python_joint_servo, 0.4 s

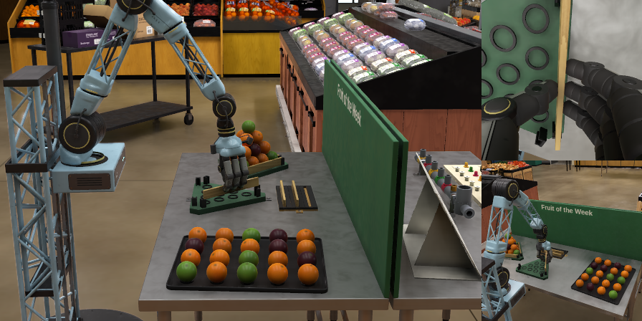R joints 8 20 4 128 -4 28 63, 571 -43 88, 8 -2 -100, 45 -89 5, 3, tips 0 -15 175, 30 11 178, 0 11 178, -30 11 178. Torso joints 486. Base. Camera 487 -2325 845, 5 96 -28, 100 -5 -1
arm.servo_j([0.132, 0.345, 0.063, 2.237, -0.077, 0.482, 1.098])
arm.gripper.move(0.003)
arm.move_thumb(0.000, -0.015, 0.175)
arm.move_index(0.030, 0.011, 0.178)
arm.move_middle(0.000, 0.011, 0.178)
arm.move_ring(-0.030, 0.011, 0.178)
torso.move(0.486)
base.move(0.000, 0.000, 0.000)

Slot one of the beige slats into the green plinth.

arm.servo_j([0.132, 0.350, 0.062, 2.246, -0.078, 0.467, 1.097])
arm.gripper.move(0.000)
arm.move_thumb(0.000, -0.003, 0.170)
arm.move_index(0.030, 0.004, 0.175)
arm.move_middle(0.000, 0.004, 0.175)
arm.move_ring(-0.030, 0.004, 0.175)
